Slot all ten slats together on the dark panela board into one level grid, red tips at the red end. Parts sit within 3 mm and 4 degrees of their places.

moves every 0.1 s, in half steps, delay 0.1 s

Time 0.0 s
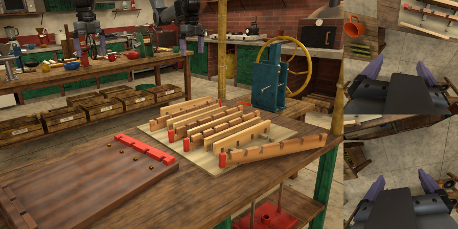C522 R416541527500600500420500441094e351443542 L523552565500600500420500441094e487510647

hold
R500502500 L500502500
R500510500e500510500 L500510500e500510500
R500520500e500520500 L500520500e500522500
R498530500e500530500 L500530502e500530500
R500536500e500536500 L500536500e500536500
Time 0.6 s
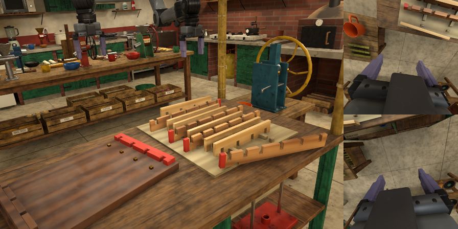C522 R416544527500600500420500441094e351447542 L523555565500600500419500441094e487514647

R500544500e500542500 L500544500e500540500
R500552500e502546500 L500552500e498542500
R500546500e500544500 L500546500e500542500
R500542502e500542500 L498542500e500542500
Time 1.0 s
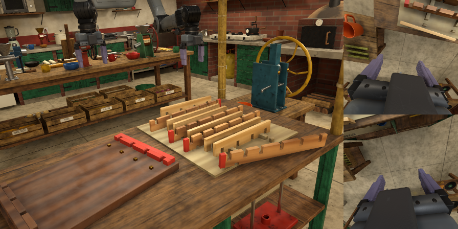C522 R416554527500600500420500441094e351457541 L523566565500600500420500441094e487523648

R500540500e500540500 L500540498e500540500
R500540500e500540500 L500540500e500540500
R500538500e500540500 L500536500e500540500
R500538500e500540500 L500540500e500540500
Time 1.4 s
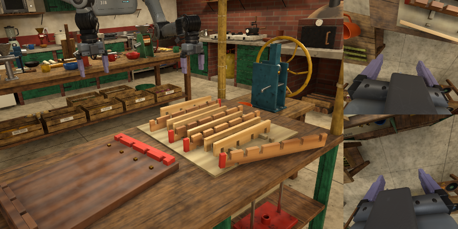C522 R416563527500600500420500441094e351466541 L523574565500600500420500441094e487532648

R500538500e500540500 L500540500e500540500
R500540500e500540500 L500540500e500540500
R500540500e500540500 L500538500e500540500
R500540500e500540500 L500540500e500540500
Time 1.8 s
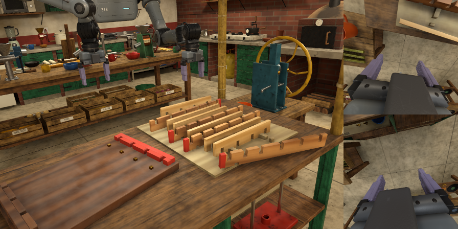C522 R416572527500600500420500441094e351475541 L523583565500600500420500441094e487541648

R500538500e500540500 L500538500e500540500
R500540500e500540500 L500540500e500540500
R500540500e500540500 L500540500e500540500
R500540500e500540500 L500540500e500540500
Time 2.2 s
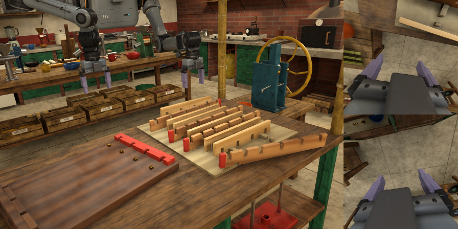C522 R416581527500600500420500441094e351484541 L523592565500600500420500441094e487550648

R500540500e500540500 L500540500e500540500
R500540500e500540500 L500540500e500540500
R500540500e500540500 L500540500e500540500
R500538500e500538500 L500538500e500540500
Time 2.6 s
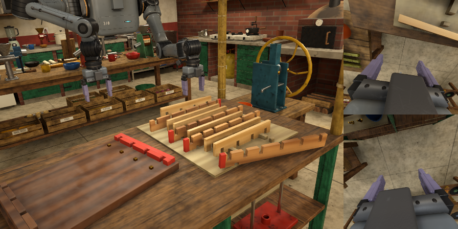C522 R416590527500600500420500441094e351493541 L523601565500600500420500441094e487559648

R500538500e500538500 L500538500e500540500
R500538500e500540500 L500538500e500540500
R500534500e498538500 L500534500e500540500
R500526500e498532500 L500526500e500536498
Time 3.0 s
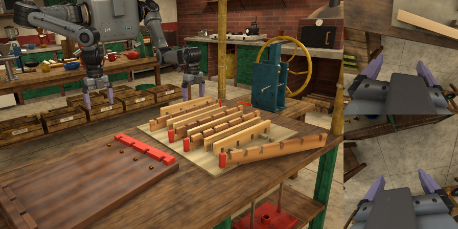C522 R416599527500600500420500441094e351501541 L523610565500600500420500441094e487568648

R500514500e498520500 L500514500e500522498
R500506500 L500506500e502508500
hold
hold
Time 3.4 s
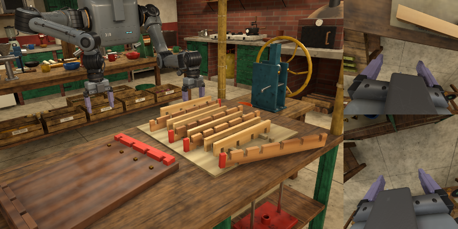C522 R416601527500600500420500441094e350504542 L523612565500600500420500441094e487571647

hold
B500500502
B500499508
B500498516
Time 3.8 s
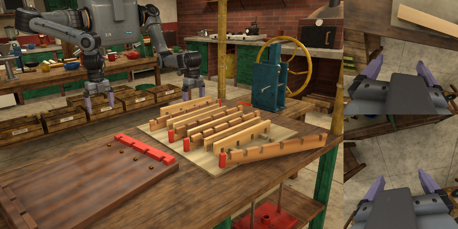C522 R417602527500600500420500440094e352504541 L524613566500600500420500440094e487571648

B499498525
B499497534
B499496541
B499495548
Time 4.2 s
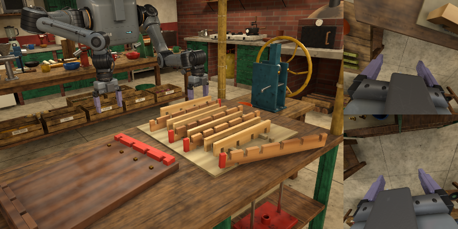C522 R430602528500600500427500432094e363504535 L532613578500600500426500432094e488571655

R500500498 B499494555
B499494561
B499494566
B498493571
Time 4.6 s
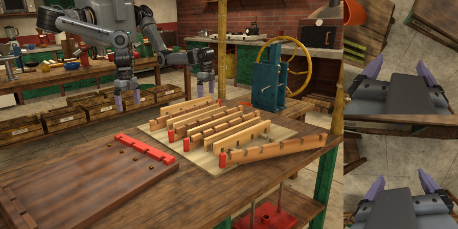C522 R454602533500600500440500420094e387504528 L545613601500600500440500420094e487571669

B498493575
B499492577
B499492579
B498492580
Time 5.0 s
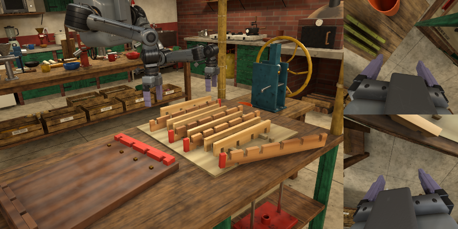C522 R482602546500600500461500408094e418504525 L554613633500600500461500408094e482571686

B498492581
B499492580
B499493577
B499493574
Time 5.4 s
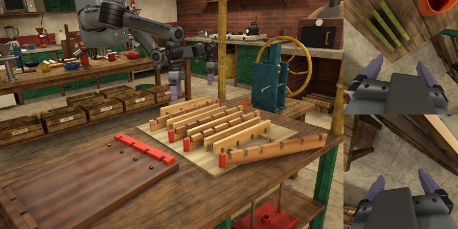C522 R507602566500600500485500401094e450504530 L556613668500600500485500401094e472571701

L500500500 B499493571
B498493567
B498494561
B499495555
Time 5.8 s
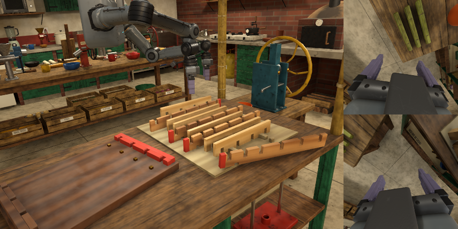C522 R524602587500600500506500400094e475504540 L550613697500600500506500400094e462571712

B499495548
B499496541
B500497534
B500498526
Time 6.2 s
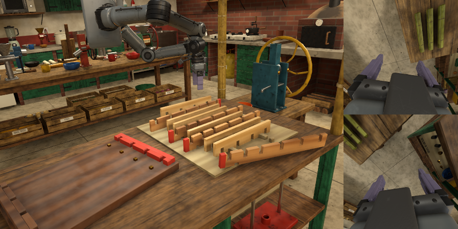C522 R532602602500600500519500402094e490504549 L543613715500600500519500402094e454571718

B499498517
B499499508
B501496502
B504488501
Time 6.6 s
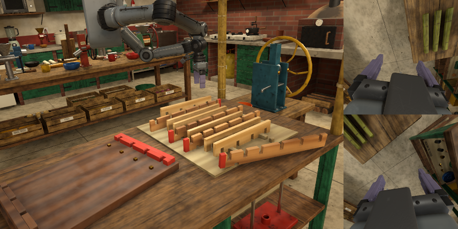C522 R533602606500600500522500402094e494504551 L541613719500600500522500402094e452571719

B507477503
B511466505
B514456506
B516448507
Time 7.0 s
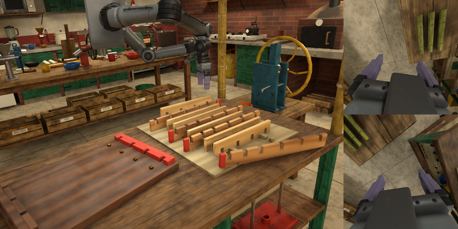C522 R542602595500600500523500403094e503504540 L548613708500600500523500403094e459571707

B518443508
B519441509
B519440509
B518441508
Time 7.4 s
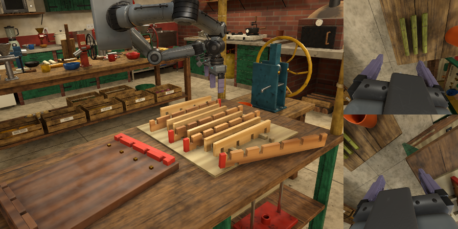C522 R558602575500600500526500403094e520504519 L561613688500600500526500403094e471571685

B517445508
B515451507
B513458506
B510468504
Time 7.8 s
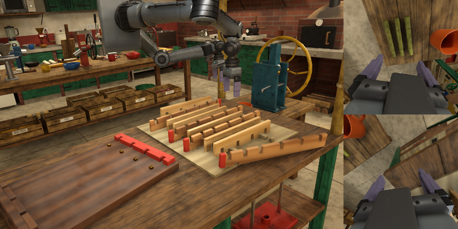C522 R571601557500600500528500404094e534504501 L572613671500600500528500404094e482571666

B507479503
B503490502
hold
hold
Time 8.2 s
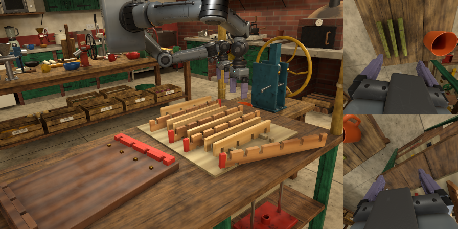C522 R575601553500600500529500404094e539504497 L575613666500600500529500404094e485571661

hold
hold
hold
hold
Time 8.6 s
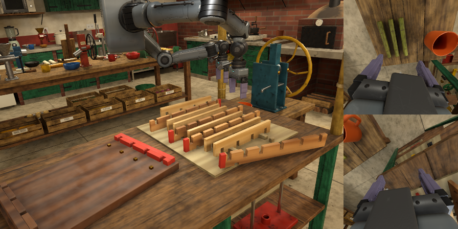C522 R574602554500600500529500404094e538504497 L575613667500600500528500404094e485571661

hold
R500474500500500500460
R504450494500500500460
R524448459500500500460e485458483
R542462420e477464469
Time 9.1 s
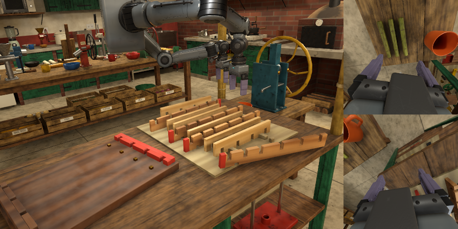C522 R575595552500600500529500404094e537499494 L575613667500600500528500404094e485571661

R553474395e472486461
R553488387500500500460e474498465
R551496386500498500461e479498473
R547498384
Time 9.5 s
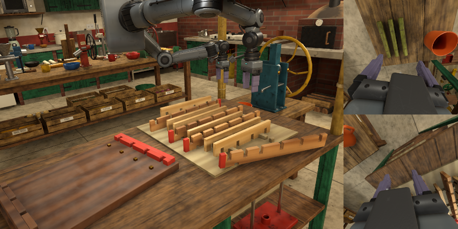C522 R587590529500600501529501404045e531497487 L575613667500600500528500404094e485571661

R543498382
R539500380
R531502378
R524502377498498498500
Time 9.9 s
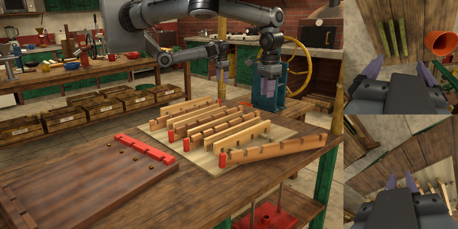C522 R596590502499600501529501404028e529499484 L575613667500600500528500404094e485571661

R516500375
R506500376
R494500376
R484500377
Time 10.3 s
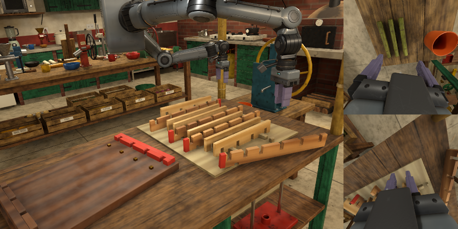C522 R599590475500600500530500405028e528501483 L575613667500600500528500404094e485571661

R472500377
R461500382500498500500e496508494
R445502388
R435502395
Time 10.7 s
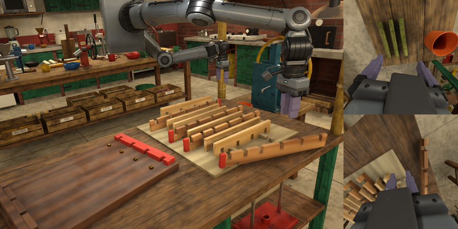C522 R592590448500600501531501405028e527503481 L575613667500600500528500404094e485571661

R426512405498500500500
R424520419e458520460
R443528444e471520471
R467530469
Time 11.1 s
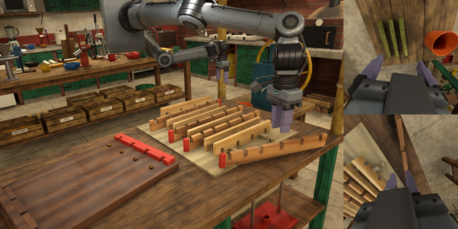C522 R576593428500600500531500405028e519507474 L575613667500600500528500404094e485571661

R488518491
R496506498
hold
hold
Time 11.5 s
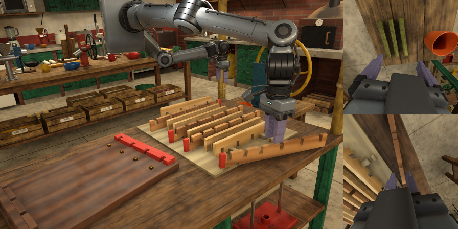C522 R573596426500600500531500405028e518508473 L575613667500600500529500404094e485571661

R504524498
R504544496e521536519
R502544498
R500532500
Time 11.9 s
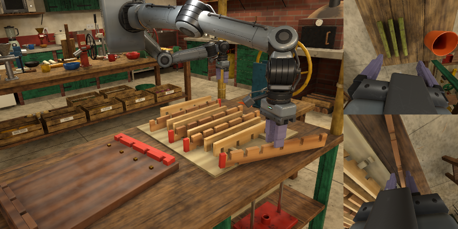C522 R574602425500600500531500405028e521514476 L575613667500600500528500404094e485571661

R500514498
hold
hold
R500500502500498500472
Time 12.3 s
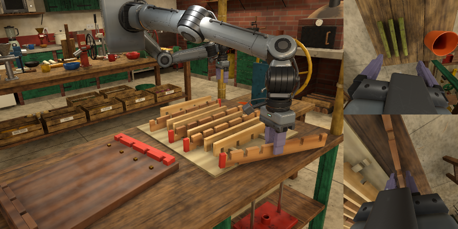C522 R574605425500600500531500405028e521515476 L575613667500600500528500404094e485571661

R500500500
hold
hold
hold
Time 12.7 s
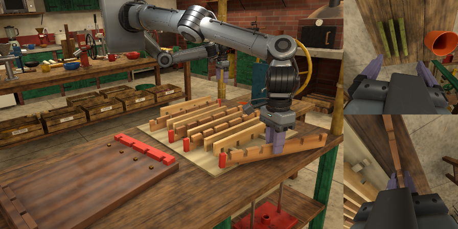C522 R574605425500600500532500405011e521515476 L575613667500600500528500404094e485571661

hold
hold
hold
R500478500
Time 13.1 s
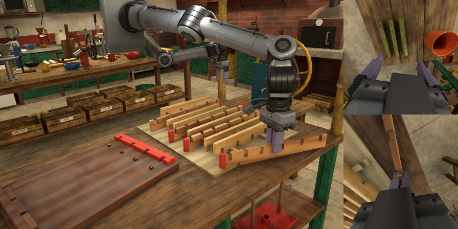C522 R574605425500600500532500405011e521515476 L575613667500600500528500404094e485571661

R500456500
R502438500
R500432500
R500436500
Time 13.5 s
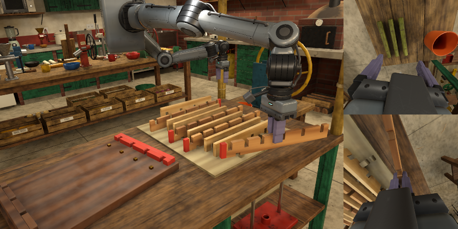C522 R574593425500600500532500405011e520508474 L575613667500600500528500404094e485571661

R500448500
R500472502
R500492500
hold
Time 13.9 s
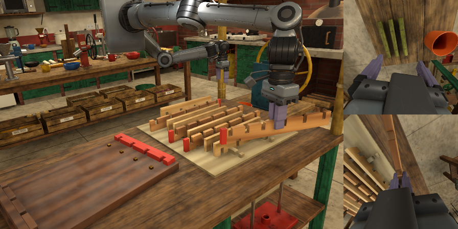C522 R574586425500600500532500405011e520505475 L575613667500600500528500404094e485571661

R500500500
hold
hold
B500500499
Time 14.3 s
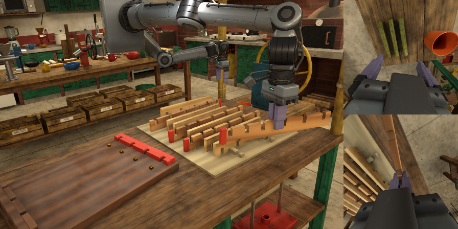C522 R574586425500600500532500405011e520505475 L575613667500600500528500404094e485571661

B502501492
B505503478
B508505462
B511506449
